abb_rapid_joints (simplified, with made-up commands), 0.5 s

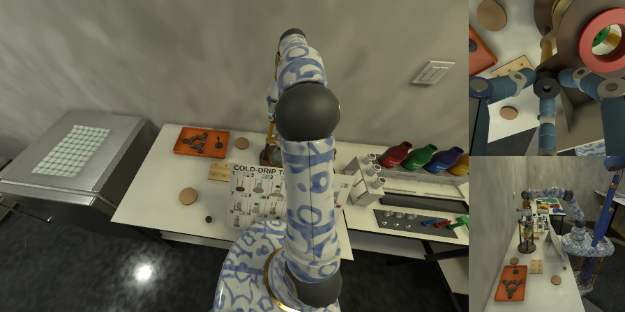R joints -29 32 -32 72 17 80 146, 573 81 318, 0 1 -100, -85 -53 -1, 26, tips 0 -22 146, 18 12 146, -17 11 146. Torso joints 578. Base. Head 8 53. Camera 13 161 774, 59 8 -80, 14 -99 0
MoveAbsJ [-28.8,31.7,-32.3,72.4,17.0,80.4,145.5], v10, fine, tool0;
g_MoveTo 26.2;
Set_thumb [0.0,-21.6,146.5];
Set_index [17.7,11.8,146.4];
Set_middle [-17.4,10.7,146.3];
Set_torso [577.9];
Set_base [0.0,0.0,0.0];
Set_head [8.0,53.1];

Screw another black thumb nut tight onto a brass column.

MoveAbsJ [-21.0,30.0,-19.3,72.0,10.0,79.6,86.6], v150, fine, tool0;
g_MoveTo 32.5;
Set_thumb [0.0,-24.7,145.9];
Set_index [20.7,11.6,145.3];
Set_middle [-21.3,13.2,146.2];
